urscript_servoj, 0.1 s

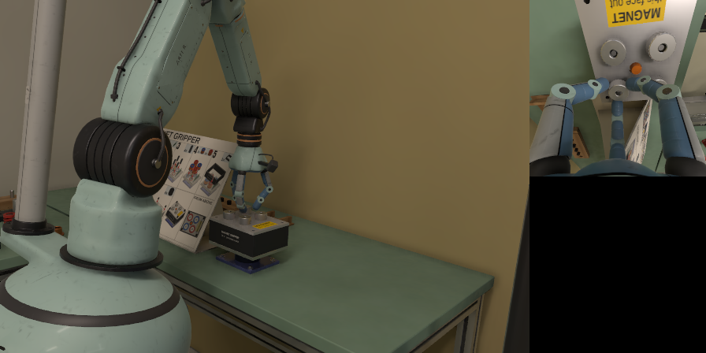R joints -17 18 117 -4 37 -123, 391 126 130, 1 1 -100, -80 60 0, 30, tips 0 -22 145, 19 10 146, -22 12 147. Torso joints 268. Base. Camera -478 -728 472, 72 66 -22, 68 -73 5
servoj([-0.3005, 0.3081, 2.0480, -0.0670, 0.6378, -2.1496])
rq_move(202)
set_thumb([0.000, -0.022, 0.145])
set_index([0.019, 0.010, 0.146])
set_middle([-0.022, 0.012, 0.147])
set_torso([0.268])
set_base([0.000, 0.000, 0.0000])

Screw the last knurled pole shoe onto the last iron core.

servoj([-0.3004, 0.3140, 2.0459, -0.0674, 0.6385, -2.6316])
set_thumb([0.000, -0.023, 0.146])
set_index([0.018, 0.011, 0.146])
set_middle([-0.021, 0.012, 0.146])
